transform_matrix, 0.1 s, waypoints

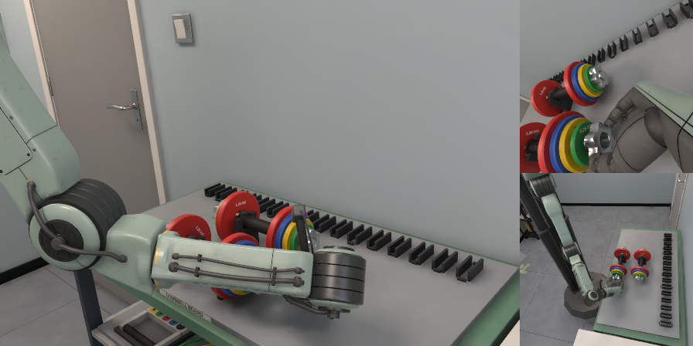R 495 73 86, -65 66 -38, 76 52 -40, 27, tips 20 25 149, 20 88 150, 8 54 76, -14 52 67. Base. Camera 386 -696 554, 13 93 -33, 98 -17 -8
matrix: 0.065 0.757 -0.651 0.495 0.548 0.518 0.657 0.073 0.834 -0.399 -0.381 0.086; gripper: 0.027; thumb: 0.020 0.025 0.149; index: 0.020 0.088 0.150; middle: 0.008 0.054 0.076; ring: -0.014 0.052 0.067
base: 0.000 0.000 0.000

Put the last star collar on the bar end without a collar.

matrix: 0.066 0.757 -0.650 0.499 0.549 0.516 0.657 0.068 0.833 -0.400 -0.382 0.086; gripper: 0.029; thumb: 0.019 0.024 0.149; index: 0.020 0.089 0.150
base: 0.000 0.000 -0.001
